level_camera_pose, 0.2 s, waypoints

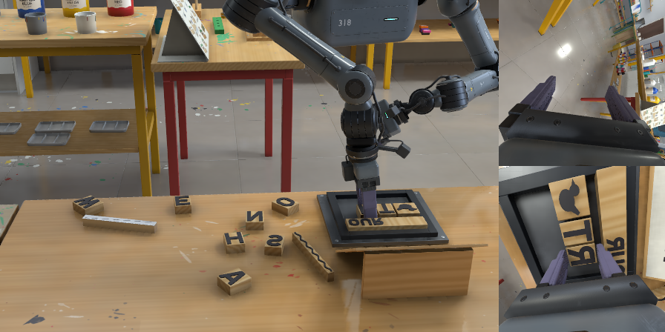R 258 723 1380, 14 99 0, 5 0 -100, 55. L 285 718 1811, -87 49 8, -33 -70 63, 94. Base. Camera 760, 0 41 91, 100 1 0
R565681595514599500505500400055 L571680703413549508467430563094 B500500500

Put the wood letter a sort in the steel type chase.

R564675595514599501504500400065
